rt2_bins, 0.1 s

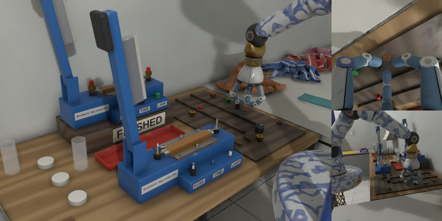R 582 113 34, -1 1 -100, -91 40 1, 23, tips 0 -20 132, 17 10 132, -17 10 133. Base. Camera -494 504 528, 90 -8 -43, -8 -100 3

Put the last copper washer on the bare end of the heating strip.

0 128 128 122 128 128 128 213 128 128 128 128 128 128 128 128 128 128 128 128
